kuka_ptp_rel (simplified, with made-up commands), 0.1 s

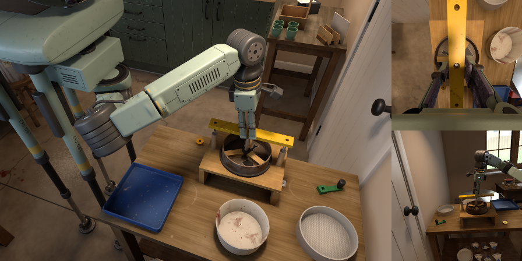R joints 62 115 -66 102 -68 99 49, 694 -27 1013, 18 0 -98, -1 -100 0, 34. Torso joints 561. Base. Camera 730 -580 1541, -24 66 -71, 94 33 -1

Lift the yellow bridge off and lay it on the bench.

PTP_REL {A1 0.10, A2 1.51, A3 0.66, A4 -2.21, A5 1.31, A6 1.47, A7 1.08}
GRIP(24.9)
